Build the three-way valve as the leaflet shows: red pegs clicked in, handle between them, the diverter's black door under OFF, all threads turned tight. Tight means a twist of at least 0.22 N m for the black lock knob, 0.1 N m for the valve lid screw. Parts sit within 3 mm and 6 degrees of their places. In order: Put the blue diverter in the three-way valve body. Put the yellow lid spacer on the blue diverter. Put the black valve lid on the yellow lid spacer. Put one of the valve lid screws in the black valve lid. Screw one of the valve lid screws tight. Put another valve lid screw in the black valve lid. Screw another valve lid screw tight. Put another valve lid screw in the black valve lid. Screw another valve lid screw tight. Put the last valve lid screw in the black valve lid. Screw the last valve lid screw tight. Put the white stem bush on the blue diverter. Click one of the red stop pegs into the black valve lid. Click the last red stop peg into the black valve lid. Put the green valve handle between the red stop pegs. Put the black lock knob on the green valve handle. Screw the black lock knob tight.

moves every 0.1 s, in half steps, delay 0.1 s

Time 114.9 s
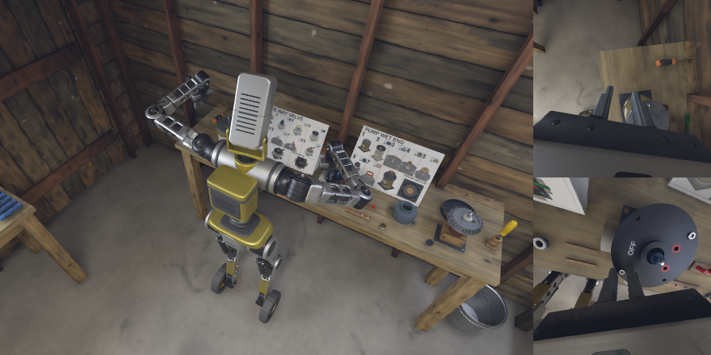C548 R590811528501600500598499521017e607760459 L417761613475593528575500566032e383729547

R500500500500386502500
R500498500500384502500
R500500500500384500500
R500500500500386500500
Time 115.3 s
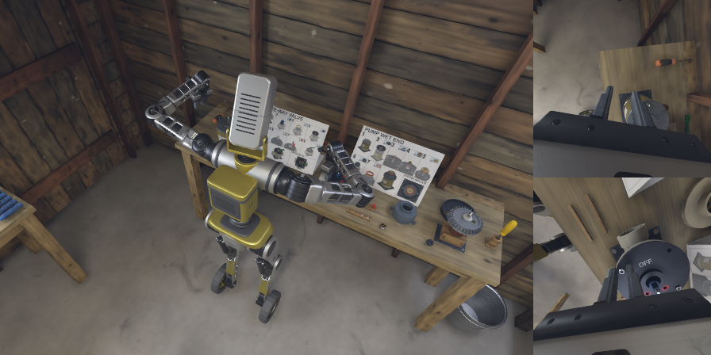C548 R590811528501600500538500592017e608757459 L417761613475593528575500566032e383729547

R500500500500386500500
R500500500500386500500
R500500500500386500500
R500500500500386502500
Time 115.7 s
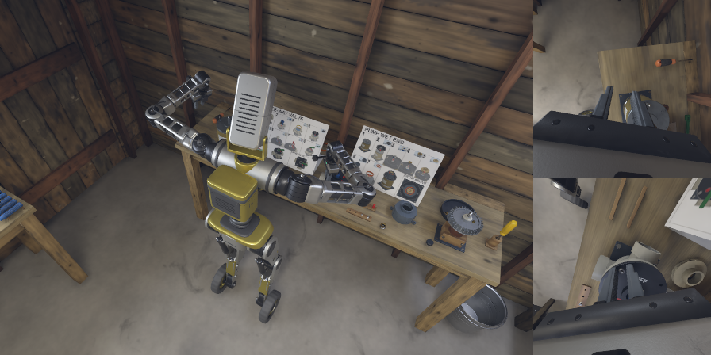C548 R590811528501600500465500594017e609755459 L417761613475593528575500566032e383729547

R500500502500386502500
R500500500500384500500
R500500500500384500500
R500500500500394500483
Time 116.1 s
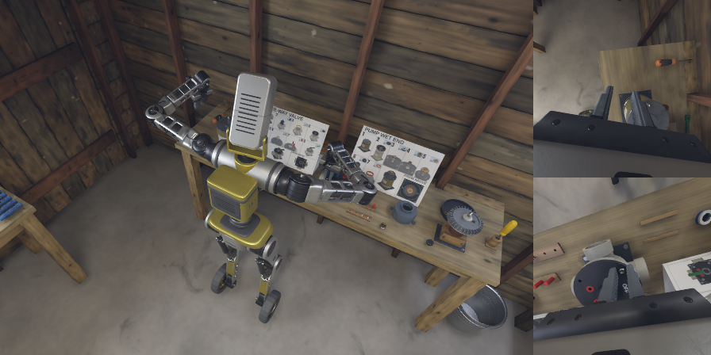C548 R590811528500600500406499534017e610753459 L417761613475593528575500566032e383729547

R500500500500436500500
R500500500500488500500
R500500500500544500500
R500500500500588500500
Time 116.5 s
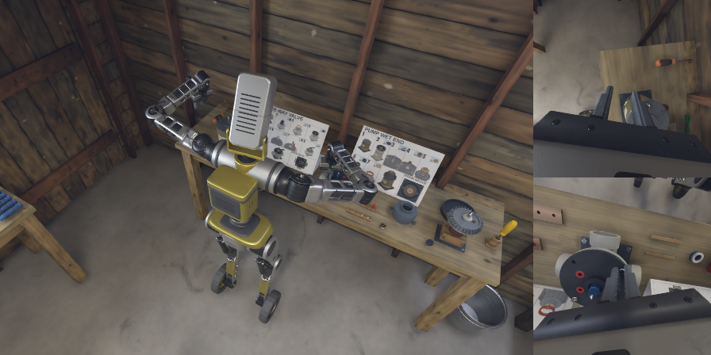C548 R590811529499600500402499521010e610752459 L417761613475593528575500566032e383729547

R500500500500608500500
R500500500500614500500
R500500500500614500500
R500500500500614500500
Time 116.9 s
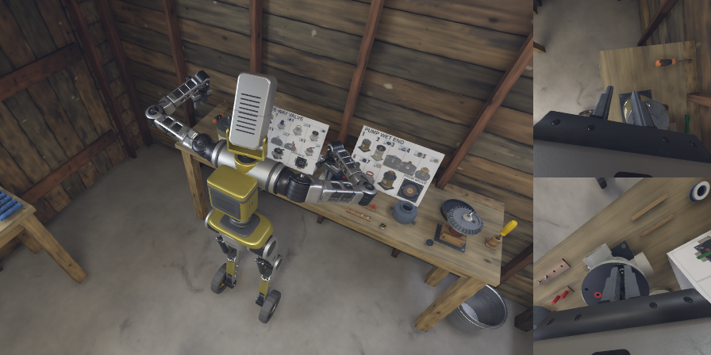C548 R590811528500600501450499586010e609754458 L417761613475593528575500566032e383729547

R500500500500614500500
R500500500500616500500
R500500500498616500500
R500500500498614500500
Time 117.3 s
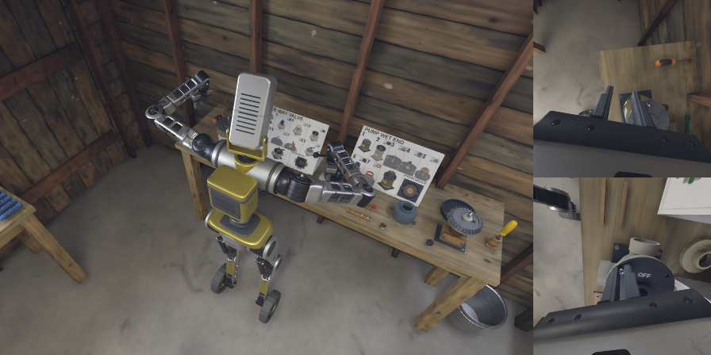C548 R590811528500600500533500594010e608757459 L417761613475593528575500566032e383729547

R500500500500614500500
R500500502500614498500
R500500502500614498500
R500500502502614500500
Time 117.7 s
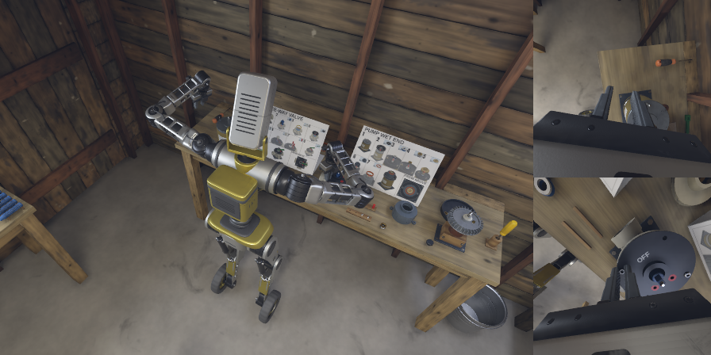C548 R590811528501600499593500537010e607760459 L417761613475593528575500566032e383729547

R500500502502616500500
R500500502500616498500
R500500502500614498500
R502500500500614500500
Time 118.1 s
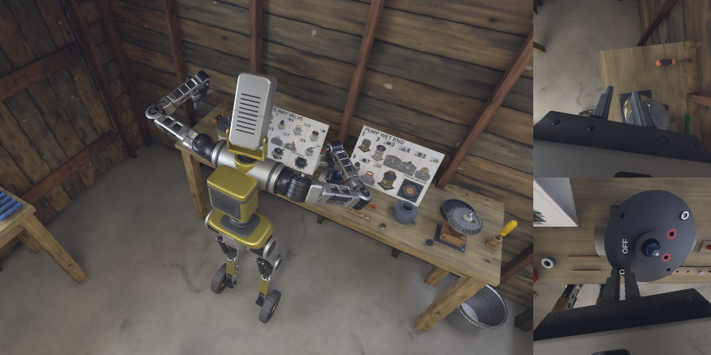C548 R590811528500600499588499453010e606763459 L417761613475593528575500566032e383729547

R502500500500614500500
R502500500500614498500
R502500500500614498500
R502500500500616498500
